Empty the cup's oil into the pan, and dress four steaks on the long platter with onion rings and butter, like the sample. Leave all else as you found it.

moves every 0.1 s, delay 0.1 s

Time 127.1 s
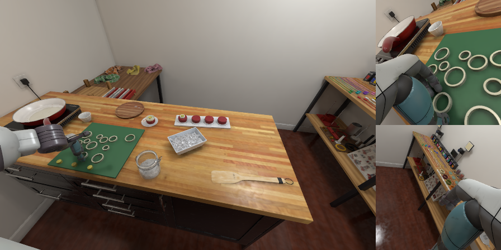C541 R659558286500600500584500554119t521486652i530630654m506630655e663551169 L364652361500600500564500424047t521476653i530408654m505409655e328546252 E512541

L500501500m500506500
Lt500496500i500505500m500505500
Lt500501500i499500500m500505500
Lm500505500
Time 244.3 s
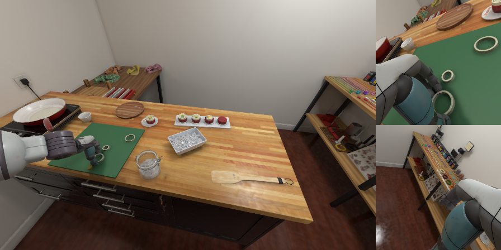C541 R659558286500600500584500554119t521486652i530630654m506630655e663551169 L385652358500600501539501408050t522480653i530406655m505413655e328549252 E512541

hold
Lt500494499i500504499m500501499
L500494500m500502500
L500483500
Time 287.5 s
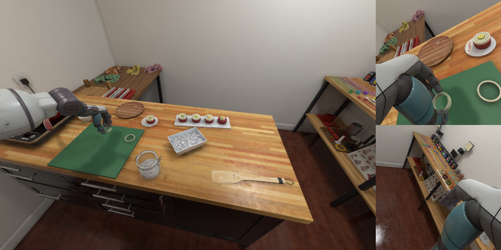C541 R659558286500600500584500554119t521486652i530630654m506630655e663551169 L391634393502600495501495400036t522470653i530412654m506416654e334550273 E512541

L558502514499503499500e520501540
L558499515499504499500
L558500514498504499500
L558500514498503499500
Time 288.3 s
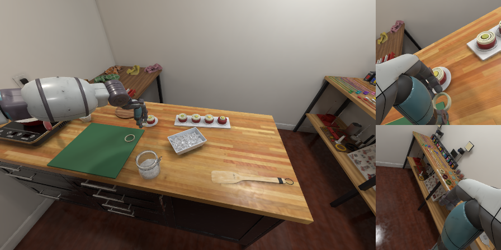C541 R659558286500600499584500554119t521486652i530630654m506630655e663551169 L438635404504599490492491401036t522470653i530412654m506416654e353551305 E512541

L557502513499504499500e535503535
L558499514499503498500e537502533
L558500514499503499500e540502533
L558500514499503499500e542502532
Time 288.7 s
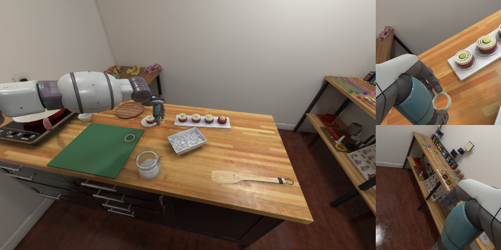C541 R659558286500600500584500554119t521486652i530630654m506630655e663551169 L465635411505599488487488402036t522470653i530412654m506416654e372551323 E512541

L558500514499503499500e543503530
L558499514499503499500e544503527
L558500514499504499500e546504525
L557501513499504499500e547504524
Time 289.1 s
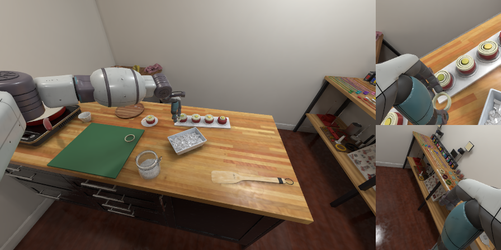C541 R659558286500600499584500554119t521486652i530630654m506630655e663551169 L485634416505599486483487402036t522470653i530412654m506416654e385552332 E512541

L557501514499503499500e548504522
L558500514499503499500e550504520
L558498514500503499500e552504517
L558499513500503499500e553505514
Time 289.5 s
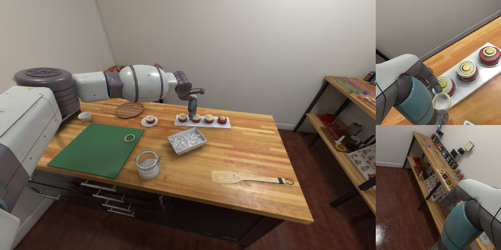C541 R659558286500600499584500554119t521486652i530630654m506630655e663551169 L511634422506598483477484404036t522470653i530412654m506416654e411554343 E512541

L557500514499503499500e555506512
L558501514499503499500e557507510
L558501514499503499500e559507507
L558500513500503498500e560507504
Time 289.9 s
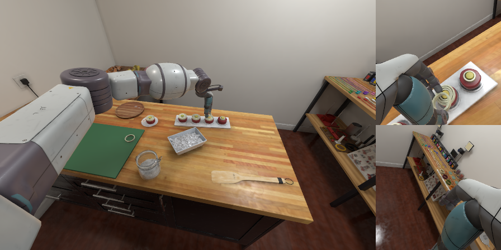C541 R659558286500600499584500554119t521486652i530630654m506630655e663551169 L532634427506598480473483405036t522470653i530412654m506416654e429556347 E512541

L549503512500503499500t501496499e554508500
L534511508500502499500e541511498
L518517505e524511498
L506515503
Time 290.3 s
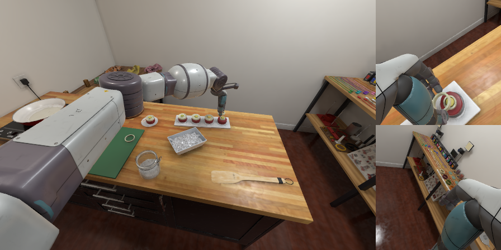C541 R659558286500600499584500554119t521486652i530630654m506630655e663551169 L552636432506597478469481407036t522470653i530412654m506416654e451560348 E512541

L500511501
hold
hold
L500500500
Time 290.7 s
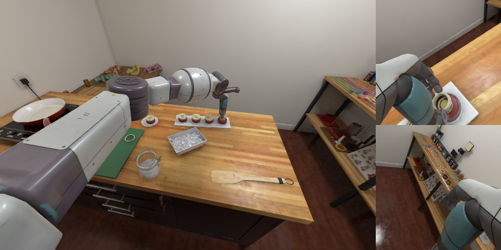C541 R659558286500600500584500554119t521486652i530630654m506630655e663551169 L554641432507598479469482407036t522470653i530412654m506416654e454562347 E512541

hold
hold
hold
L499501500
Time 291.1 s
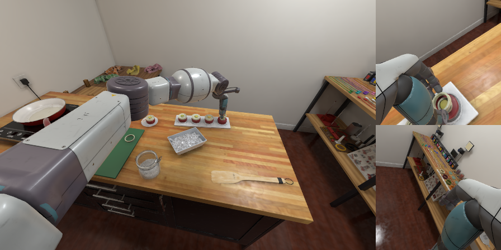C541 R659558286500600500584500554119t521486652i530630654m506630655e663551169 L553641432507598479469482407036t522470653i530412654m506416654e453562347 E512541

L499502500
L499503500
L499503499
L500503498
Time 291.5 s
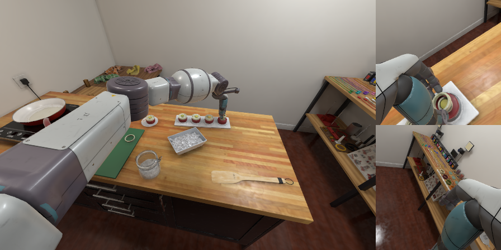C541 R659558286500600500584500554119t521486652i530630654m506630655e663551169 L553642432507598479469482407036t522470653i530412654m506416654e453563347 E512541

L500502498
L501500498
L502500498
L502501498501500500500
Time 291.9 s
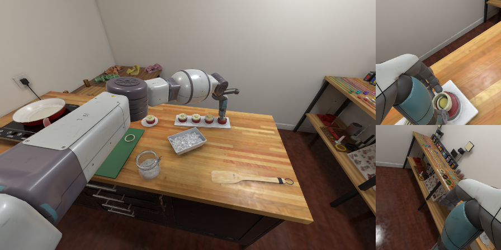C541 R659558286500600500584500554119t521486652i530630654m506630655e663551169 L553642432507598479469482407036t522470653i530412654m506416654e453563347 E512541

L501502497503500501500
L500501497506500502500
L501501496508501503500
L501501496509500503500
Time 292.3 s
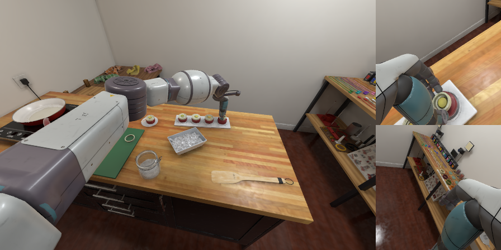C541 R659558286500600500584500554119t521486652i530630654m506630655e663551169 L553643431506598483470486406036t522470653i530412654m506416654e451562347 E512541

L501502496508500503500
L501503497508500503500
L501504498507500502500
L500503500505500501500
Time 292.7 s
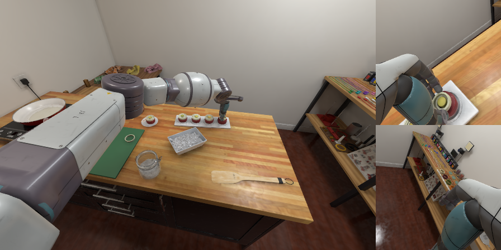C541 R659558286500600500584500554119t521486652i530630654m506630655e663551169 L554643430501600495470496405036t522470653i530412654m506416654e450561348 E512541

L500501501503500501500
L500501502
hold
L500501501
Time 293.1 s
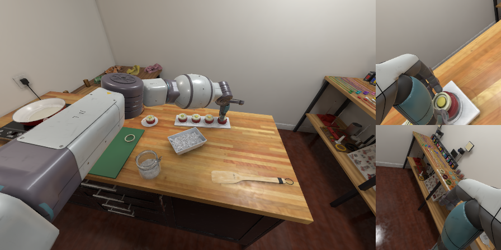C541 R659558286500600500584500554119t521486652i530630654m506630655e663551169 L554644430500600500470500405036t522470653i530412654m506416654e450560348 E512541

hold
hold
hold
L499501500t500498500i500501500m500501500
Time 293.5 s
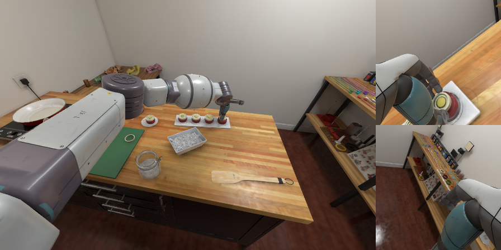C541 R659558286500600500584500554119t521486652i530630654m506630655e663551169 L554645430500600500470500405036t522470653i530412654m506416654e450561348 E512541

Lt501500500i500501500m500501500
L500501500t500501500i500499500m500499500
Li500499500
Lt500501500i500498500m500498500
